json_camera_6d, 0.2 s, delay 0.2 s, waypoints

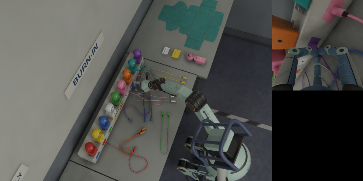R -6 -31 2095, -75 5 66, 56 58 60, 0, tips 0 -5 131, 8 5 133, -9 4 133. Base. Camera 1868, -4 -47 -88
{"arm": {"position": [-0.006, -0.031, 2.095], "rotation": [0.352, -0.815, 0.459, 0.559, 0.577, 0.596], "gripper": 0.000, "thumb": [0.000, -0.005, 0.131], "index": [0.008, 0.005, 0.133], "middle": [-0.009, 0.004, 0.133]}, "base": [0.000, 0.000, 0.000]}

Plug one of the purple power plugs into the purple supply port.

{"arm": {"position": [-0.007, -0.030, 2.095], "rotation": [0.349, -0.818, 0.457, 0.570, 0.573, 0.590], "gripper": 0.031, "thumb": [0.000, -0.024, 0.132], "index": [0.021, 0.013, 0.133], "middle": [-0.022, 0.013, 0.133]}, "base": [0.000, 0.000, 0.001]}
